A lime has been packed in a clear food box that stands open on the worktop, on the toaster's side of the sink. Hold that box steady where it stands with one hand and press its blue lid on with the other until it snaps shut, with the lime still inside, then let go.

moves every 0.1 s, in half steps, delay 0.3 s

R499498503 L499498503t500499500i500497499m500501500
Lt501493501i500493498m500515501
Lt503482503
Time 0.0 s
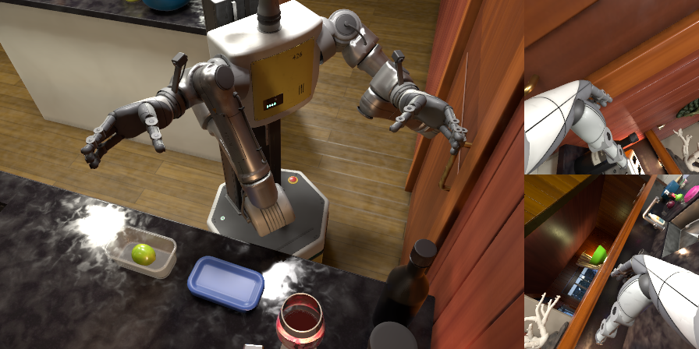C549 R435629378509489401401504490104t509490633i525612635m507613635r489613631e495703398 L576651405460487409409500540104t509510633i525388635m506387635r489387631e620722496

Lt504473502i501494497m501514500
Lt504474501i501494497m501512500
Lt503480499i501494497m500511500
Lt502487498m500510500
Li500494497m500510500
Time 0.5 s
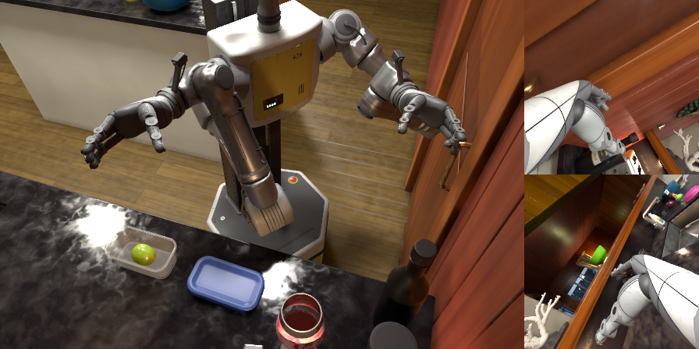C549 R435629378509489401401504490104t509490633i525612635m507613635r489613631e495703398 L576651405460487409409500540079t512488636i525382633m507404636r489387631e620722496

Li500494497m500510500
Lm499510499
Li501494497m499509499
Li501494497
Li501494497
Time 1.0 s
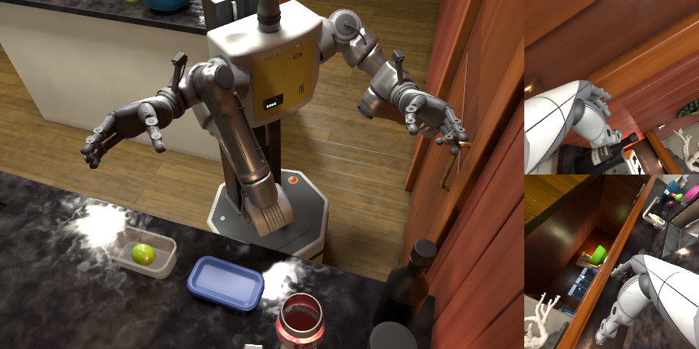C549 R435629378509489401401504490104t509490633i525612635m507613635r489613631e495703398 L576651405460487409409500540056t515471634i525380632m507419636r489387631e620722496

Li500494497
Li500494497
Li500495496
L500496504i501495496
Li501494496
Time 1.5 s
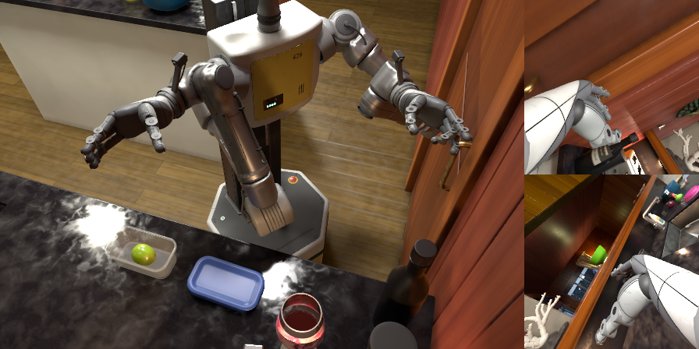C549 R435629378509489401401504490104t509490633i525612635m507613635r489613631e495703398 L576651405460487409409500540055t515471634i526372628m506428635r489387631e620722496

hold
hold
R499498503505494502500 Li500494496
R498496501512486503500e514452492
R497496499519478505500e534414494 Li500495496
R498498496522474506500e540392502 Li501495496
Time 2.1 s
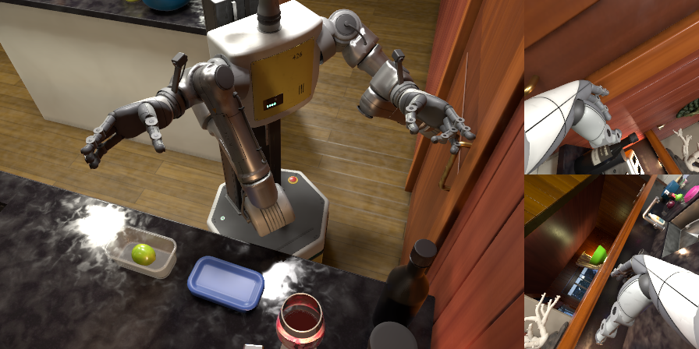C549 R435629378509489401401504490104t509490633i525612635m507613635r489613631e495703398 L576651406460487409409500540057t515471634i527368625m506428635r489387631e620722496

R500502496525472507500e537388506 L500498504i501495496
R504510494526472508500e533394510
R509518490524470511500e528414514 Li500495496
R514528487523470514500e523430518 Li500495496
R520540485522468515500e529446520 Li500495496
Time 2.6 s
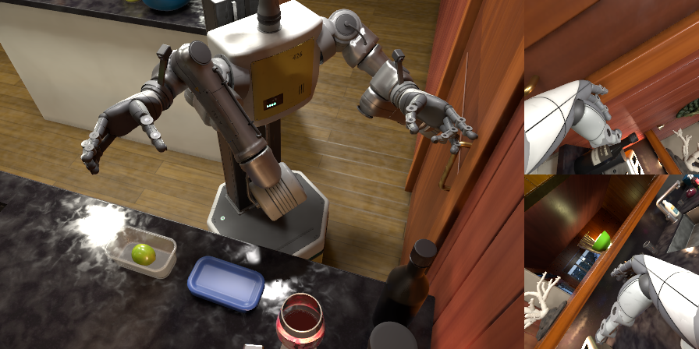C549 R435630376528505404404503472104t509490633i525612635m507613635r489613631e501680397 L576651406460487409409500540059t515471634i527364622m506428635r489387631e620722495

R526552484520470515500e528462525 Li501495496
R533564481519470518500e537476530 Li501495496
R539572479516470521500e546484535 Li501495496
R546582476514470522500e548490540
R549588477514472522500e553496542 Li501495496
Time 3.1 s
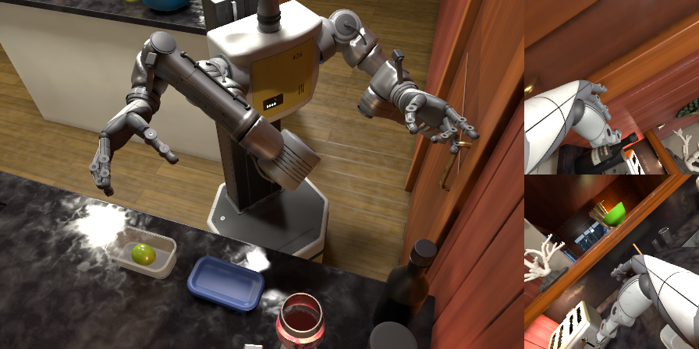C549 R440638373549526417414501449104t509490633i525612635m507613635r489613631e507662401 L576651406460487409409500540061t515471634i527361620m506428635r489387631e620722496

R551594476515476524500e553502547 Li502495496
R551594478513478525500e552502549
R553594477510480524500e550504550
R551592478509482525500e546502550
R549594478509480525500e541500543
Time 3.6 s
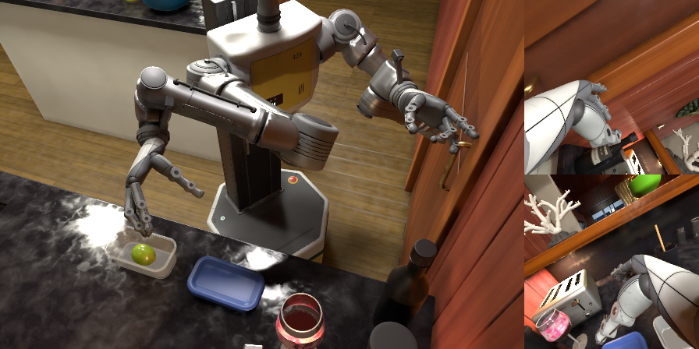C549 R451660368562546436431494428104t509490633i525612635m507613635r489613631e519658410 L576651406460487409409500541061t515471634i527359619m506428635r489387631e620722495

R546594480511478526500e530494535
R540596482515476524500e515490520
R532592484517476523500e505500507
R521580489518478521500e500522496 Li501495495
R514564492516480517500e499520492
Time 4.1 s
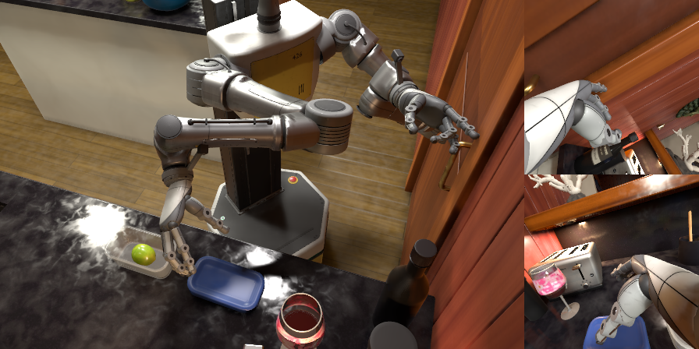C549 R466689361560565455449487415104t509490633i525612635m507613635r489613631e528657421 L576651406460487409409500541061t515471634i528359619m506428635r489387631e620722495

R507546497512484512500e496510491 Li500495495
R504530498508490508500e495500493 Li500492493
R501514502504494505500e502500499 Li500494495
Li500497498
Li500500501
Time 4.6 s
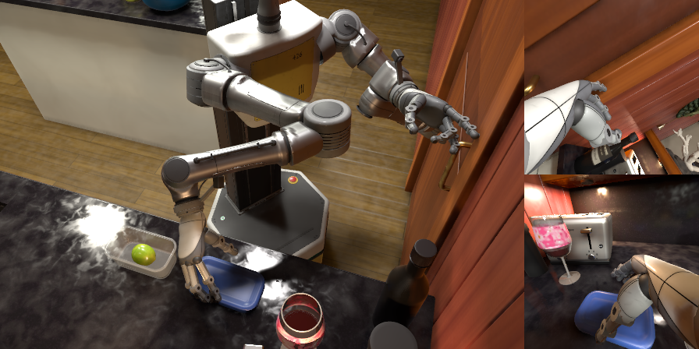C549 R471708359556579474467493406104t509490633i525612635m507613635r489613631e528659420 L576651406460487409409500540061t515471634i528359619m506428635r489387631e620722495

Li500503503
Li501501501
Li502497497
Li501494495
R497496503 Li501492493
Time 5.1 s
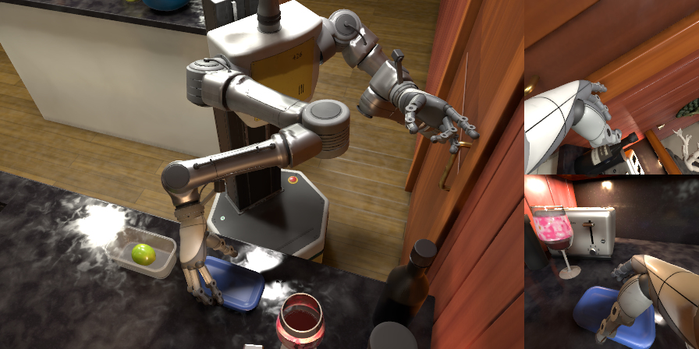C549 R472711359554581479471494404104t509490633i525612635m507613635r489613631e527659419 L576651406460487409409500540061t515471634i527360619m506428635r489387631e620722495

hold
hold
Li500496497
Li500498499
R501506502501504502500 Li500500501
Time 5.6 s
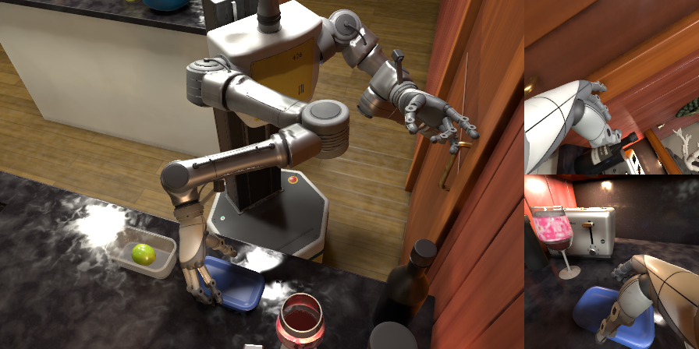C549 R471710359554581479471494404104t509490633i525612635m507613635r489613631e527659419 L576651406460487409409500541061t515471634i527359618m506428635r489387631e620722495

R503522503503508503500e515510515 Li500499499
R503534503503508503500e507498510 Li501496496
R502538504e501498502 Li501495496
R499532503e502508499 Li501495496
R499524503e504514500
R499512503 Li501495496
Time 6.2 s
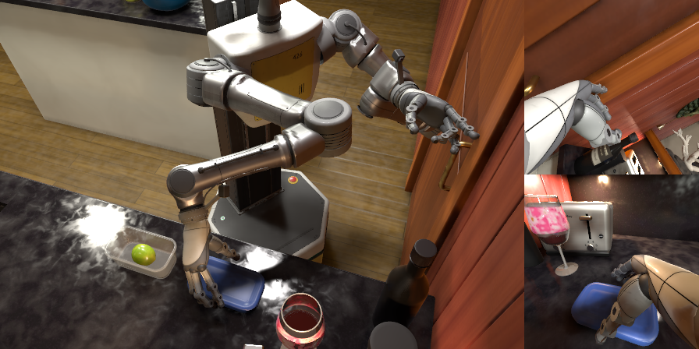C549 R472716359552582478467495406104t509490633i525612635m507613635r489613631e529659421 L576651406460487409409500541060t515471634i527361621m506428635r489387631e620722496

R499504503
Li500495496
hold
Rr498499500
Rt500503501i500497501m500497500r498496500
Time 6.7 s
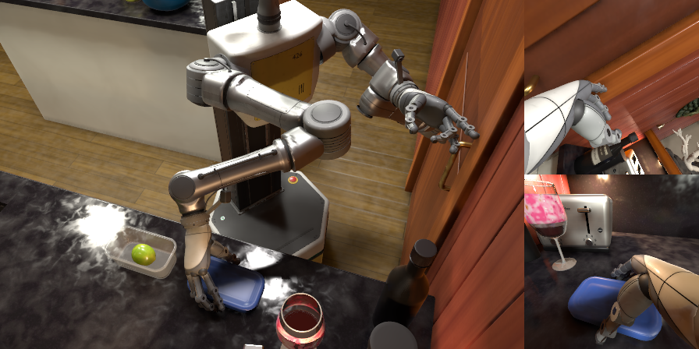C549 R472720359552582477467495406104t509490633i525612635m507613635r490614631e528660420 L576651406460487409409500541061t515471634i527360620m506428635r489387631e620722495

Rt501505501i500495501m500495500r498494500
Rm500495500r499493501 Li501495496
Rt501504500i500497500m500495500r499492501
Rt500499500i500502500m500495500r499492501
Rm500495500
Rt500511502i500495501m500498500r498492501
Rt501526502i499487502m500496500r498494501
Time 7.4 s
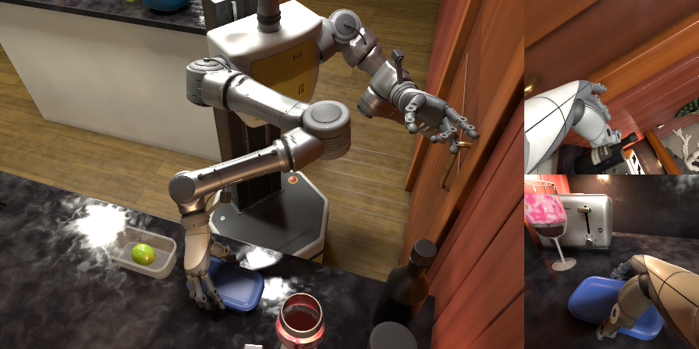C549 R472720359552583477467495406097t509494634i525608636m506607635r490612630e528661420 L576651406460487409409500541061t515471634i527359619m506428635r489387631e620722496

Rt501535501i499484501m500492500
R502500504502500499500t501531501i499485501m500490500r499495501
Rt500528501i499484502r499494501
Rt500527500i499482502m500488500
Rt500527500r499492502
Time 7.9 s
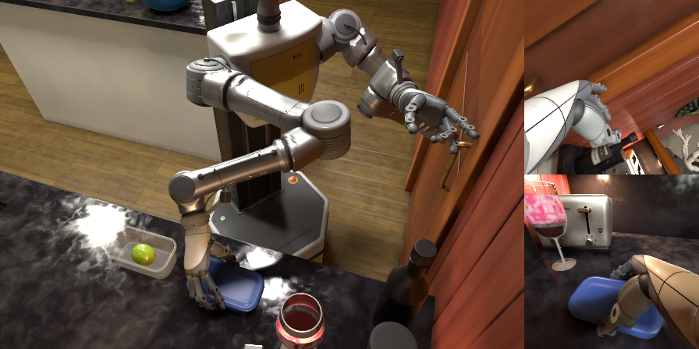C549 R472720359552583477467494406092t510499635i525607636m506607635r490609630e528661420 L576651406460487409409500541061t515471634i527359619m506428635r489387631e620722495

Rt500527500
Rt500528501i498483502r499493502
R501492502t500528501r499494501
R501474502t500528501
R499444503501500497500t500529501m500490501r499496501
R497412503500500496500t500529501i499484502e496440511 Li500495495
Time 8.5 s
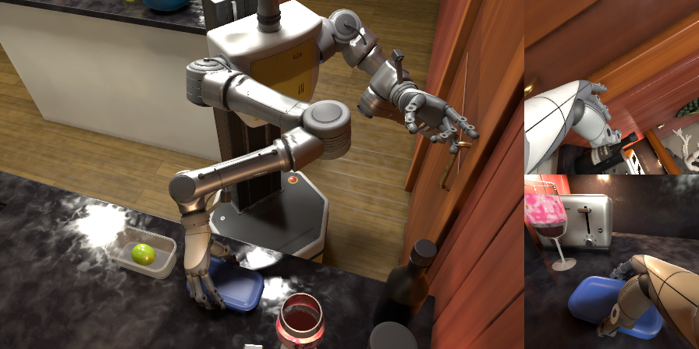C549 R472720359551583477467494406092t510498634i525606636m507607635r490608631e528661420 L576651406460487409409500541061t515471634i527359619m506428635r489387631e620722495

R484396509t499529501e483426505 L491504500499502498500
R461400515498500496500t499529501m500490500r500497500e467426490 L472516497501508497500
R432430523500500496500t499529501e445442463 L448532490504514494500
R408464529500500496500t499529501e421460439 L423544483506518489500i500495495
R393492534500500496500t499529501e404474424 L410552478505522487500i501496496
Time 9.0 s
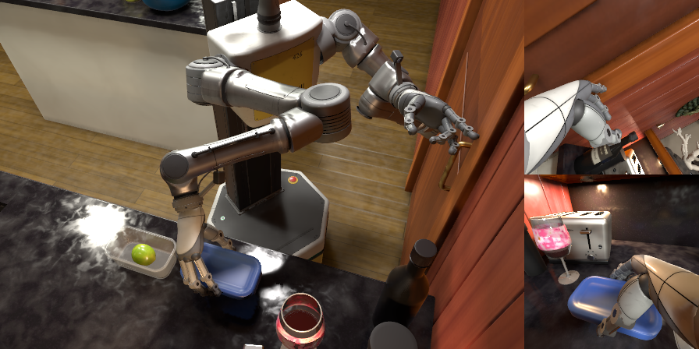C549 R470702360553582477467496406092t510497634i525606636m506606636r489606631e527649422 L575651405459487410409501541062t515471634i527358618m506428635r489387631e620722495

R389502535500500496500t499529501e390476424 L405554478506524489500i501496497
R390504537500500496500t499529501e374458437 L408554479506524489500
R390504539498500496500t498529501r501496501e362438453 L410550478505524487500i500498498
R399508538498500496500t498529501e366444467 L411550480505524487500i500502502
R413510531t498529501e377452484 L408548479508526488500
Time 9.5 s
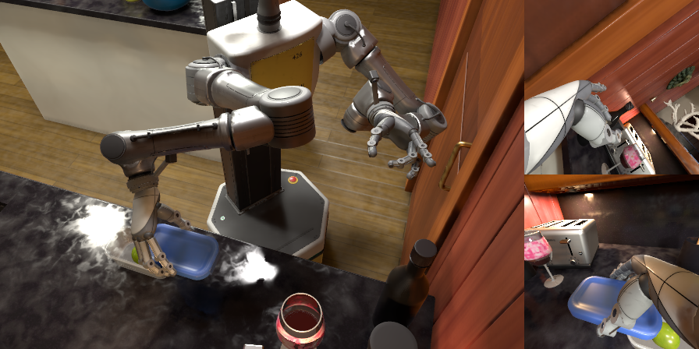C549 R445695367556580477466497406092t510497634i525606636m506606636r489606631e506638407 L554664401443495418418506557063t515471634i528356616m506428635r489387631e615727493

R432516525501500497500t498529501r500497500e404470490 L409550476508526488500
R453514518t498529501r500498500e433488492 L411548476507526486500
R473510512t498529501 L411546476507526486500i500500499
R490504507t498529501r500497500 L408544475507526486500e474484466
Rt498529501 L408544475505526487500i500498498e472480462
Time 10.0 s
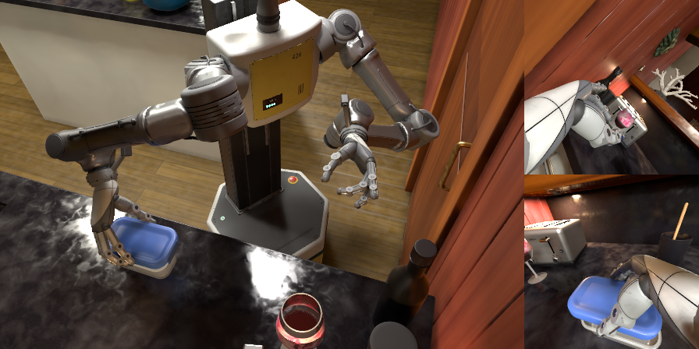C549 R423699375559577477466497406092t510497634i525606636m506606636r490606631e473625399 L529678395427507432433511573062t515471634i528357617m506428635r489387631e608728488

Rt498529501 L406542474505526487500i500496496e473474457
Rt498529501r500496501 L407540473507526486500i500495496e469468455
R499496503t497529501 L405538472507526486500e466462452
Rt497529500 L404536470507526486500
Rt497529500r501497500 L404536470509528485500i500501500
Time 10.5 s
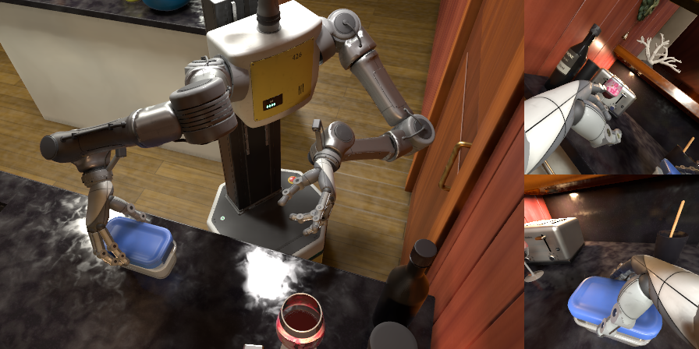C549 R420700376559578477466497406092t510497634i525606636m506606636r490606631e468625398 L504691388415519451453513587061t515471634i527359619m506428635r489387631e601725479

Rt497529500 L405532467508528483500i500501501
Rt497529501i498483502 L405532467506528484500i500502501e449430444
Rt497529501 L406532469506528484500
Rt497529501 L408532470508530483500
Rt497529501 L417530475507526486500
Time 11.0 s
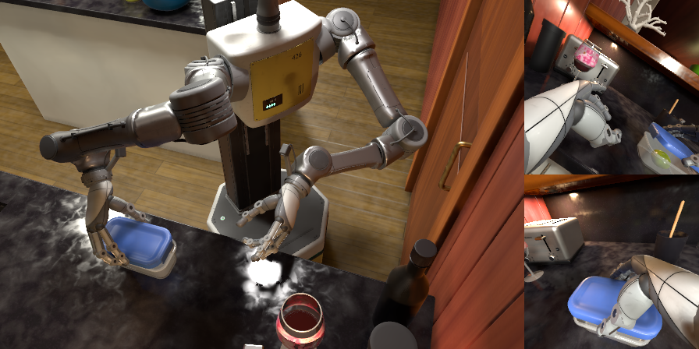C549 R420700376559578477466497406092t510498634i525606636m506606636r490606631e468625398 L479701380409533475478512597063t515471634i528356616m506428635r489387631e591714466

Rt497529500 L427530482506518489500
Rt497529500 L441528491503512492500e440456472
Rt497529500 L456522495501510493500e454458481
Rt497529501i499483502 L475514498500506496500e468468486
Rt496529501 L489504500501502497500e482484493
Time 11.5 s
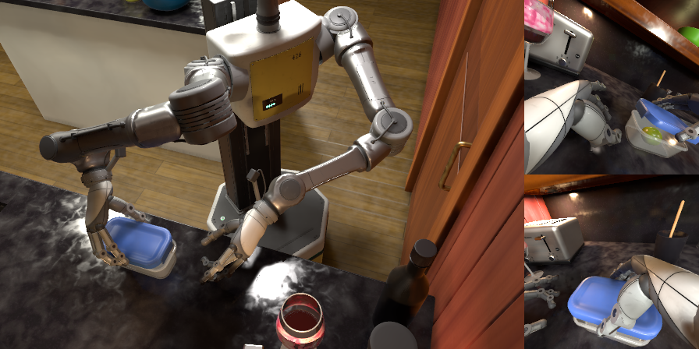C549 R420700376559578477466497406092t510497634i525606636m506606636r490606631e468625398 L457711375411545498501507600062t515471634i528358617m506428635r489387631e575697454

R502498504t496529501 Le492494497
Rt496529500
Rt496529500
Rt496529500
Rt496529501
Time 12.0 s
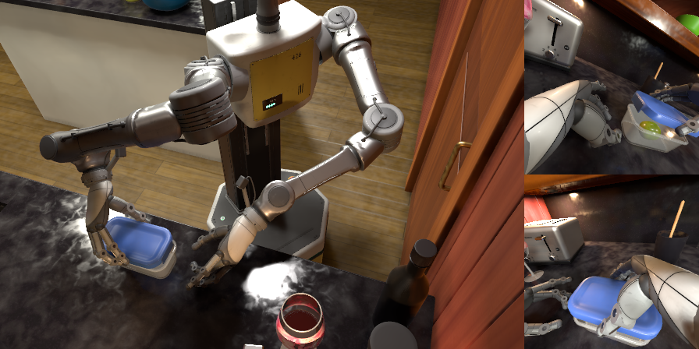C549 R420700376559578477466497406092t510497634i525606636m506606636r490606631e468625398 L452714374412547502505506600062t515471634i528358617m506428635r489387631e569691452

R502498504t496529501
Rt496529501
R502496504t496529500
Rt496529500
Rt496529500
Rt496529500 L497500503
Rt496529500 L482504504
Rt496529500 L465508504500502500500e462500493
Rt496529501 L454512505e453500492
Rt496529501m501490500 L453512503e452504495
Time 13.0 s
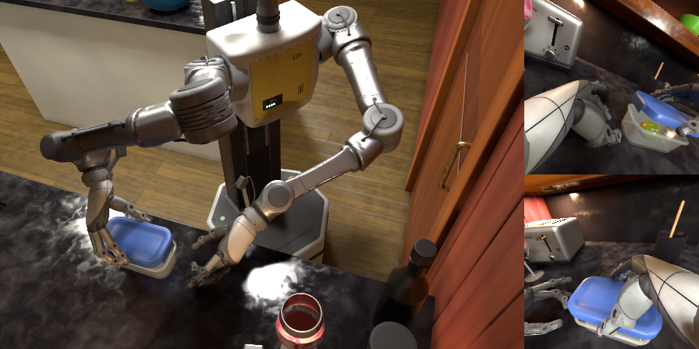C549 R421700376559578477466497406092t510497634i525606636m506606636r490606631e468625398 L452714374412547501505506600062t515471634i528357617m506428635r489387631e569691452

Rt496529500 L464508503
Rt496529500 L477504503
Rt496529500 L490502502
Rt496529500
Rt496529501
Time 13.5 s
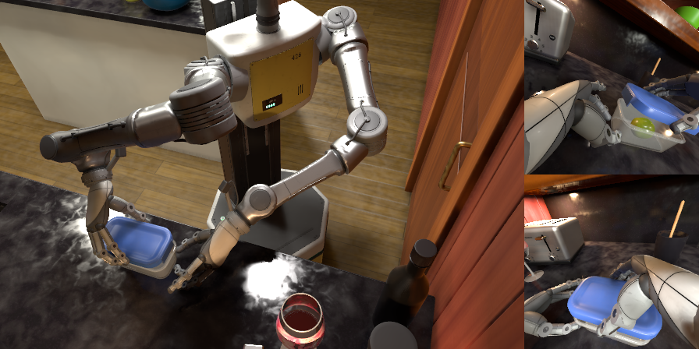C549 R420700376559578477466497406092t510497634i525606636m507606635r491606631e468625398 L442717374412547502506506600062t515471634i528357617m506428635r489387631e560692450

Rt496529501
Rt496529501
Rt496529500
Rt496529500
Rt496529500m499491500 L502496504
Rt496529500
Rt496529500
Rt496529501m500490500 L502498504
Rt496529501
R502504504t496529500
R502516504500502500500t496529500
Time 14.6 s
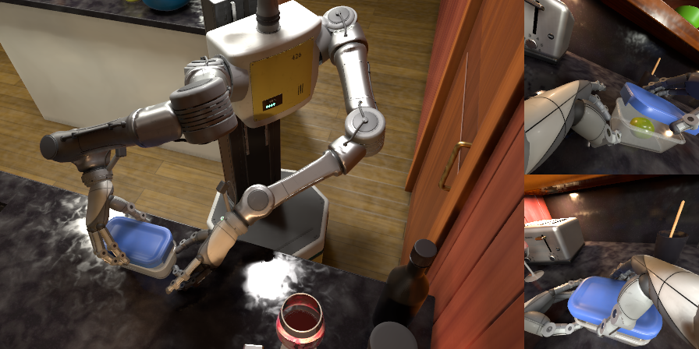C549 R421700376559578477466497406092t510497634i525606636m507606635r491606631e469625398 L441717374412547502506506600062t515471634i528357617m506428635r489387631e558692450

R500524504502504499500t496529500
R499522503t495529500
R499516503502500499500t495529500
R502510504502500499500t495529500
R503504507t495529500
R505500511t495529500
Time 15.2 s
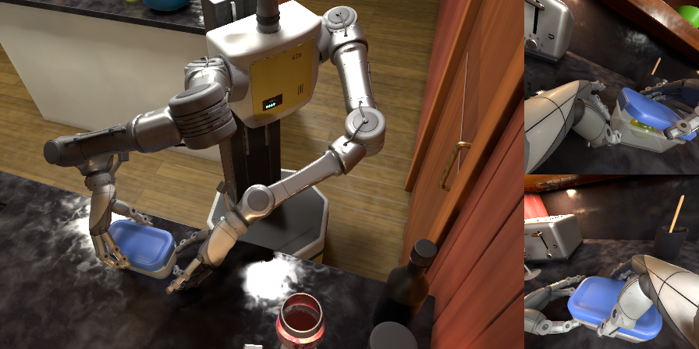C549 R421704376559578477465498406092t510497634i525606636m507606635r491606631e468627397 L441718374412547502506506600062t515471634i528357617m506428635r489387631e558692450

R503498512498500501500t495529500
R501500508493500503500t495529501
R504500505491500504500t495529500
R508502503491500504500t495529500
R510500502t495529500
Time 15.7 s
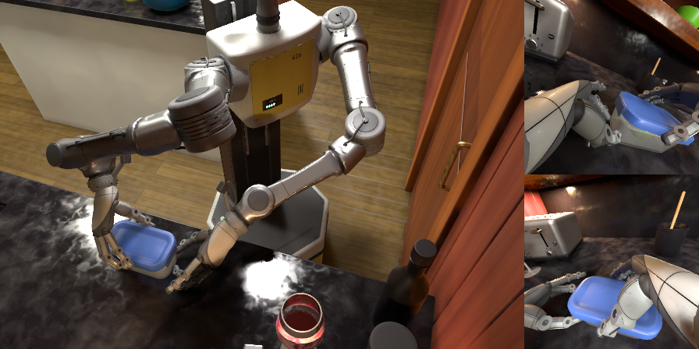C549 R421706377559578477465499406092t510497634i525606636m507606635r491606631e467628396 L441717374412547502506506600062t515471634i528357617m506428635r489387631e558692450

R507500501499500503500t495529500
R503500501500500504500t495529500
R503502503500500504500t495529500 L499498503
R501502502502500504500t495529500 L497498503
R499502503502500504500t495529500i498483502 L493498503
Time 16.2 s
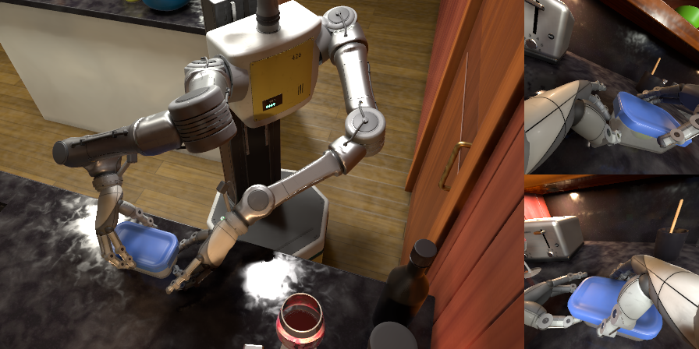C549 R422707377557578473465493407092t510497634i525606636m507606635r491606631e468628396 L441717374412547502506506600062t515471634i528357617m506428635r489387631e558692450

R499502503t495529500 Lt500499500m501499500
Rt495529500 Lm501499501
Rt495529500 Lt500498499
Rt495529500
Rt495529500 Lm501499501
